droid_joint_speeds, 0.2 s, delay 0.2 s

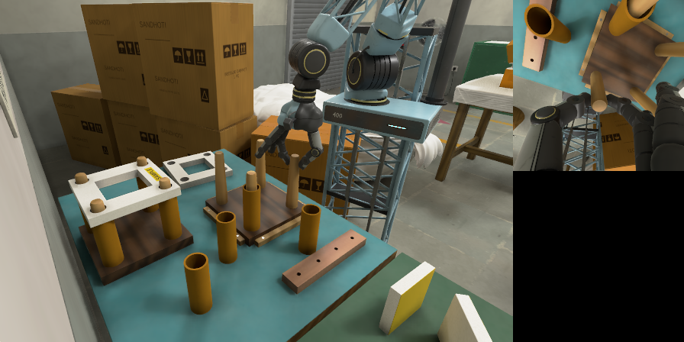R joints -49 28 -60 136 39 34 44, 496 -39 1074, 1 -6 -100, 10 -99 6, 22, tips 0 -24 175, 30 105 172, 0 21 178, -30 94 176. Torso joints 628. Base. Camera 1186 343 1453, -70 -53 -47, -60 80 0

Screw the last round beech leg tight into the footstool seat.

[-0.18, 0.38, -0.35, -0.07, 0.37, 0.42, 1.58, 0.96, 0.000, 0.000, 0.000, 0.000, 0.000, 0.000, 0.000, 0.000, 0.000, 0.000, 0.000, 0.000, 0.000, 0.000, 0.000, 0.00]
